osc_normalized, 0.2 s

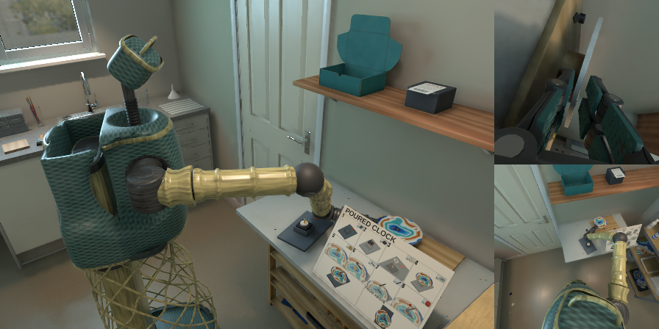R 975 -171 46, 83 -54 -16, 12 -10 99, 18. Base. Camera 158 -1225 1060, 21 85 -49, 97 -25 -4

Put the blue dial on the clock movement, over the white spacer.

[0.030, -0.016, -0.009, 0.000, 0.000, 0.000, 0.68, 0.000, 0.000, 0.000]
